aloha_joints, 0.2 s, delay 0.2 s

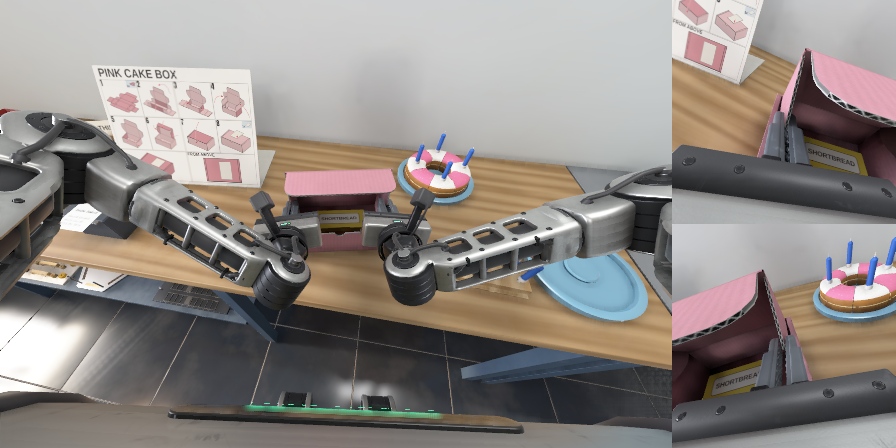R joints 73 32 -115 127 -10 -96 114, 450 -91 119, 94 1 -34, -1 -100 -6, 7. L joints 82 23 -124 127 1 -107 128, 438 106 119, 93 13 -34, 15 -99 6, 2. Torso joints 461. Base. Head 2 52. Camera 115 2 477, 62 2 -79, 3 -100 0
[1.437, 0.409, -2.169, 2.216, 0.021, -1.868, 2.229, 0.02, 1.282, 0.552, -2.003, 2.211, -0.176, -1.668, 1.986, 0.06, 0.461, 0.000, 0.000, 0.000, 0.033, 0.907]

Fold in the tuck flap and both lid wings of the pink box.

[1.433, 0.410, -2.171, 2.213, 0.021, -1.862, 2.232, 0.00, 1.371, 0.710, -2.115, 2.368, -0.184, -1.545, 1.896, 0.29, 0.463, 0.000, 0.000, 0.000, 0.033, 0.907]
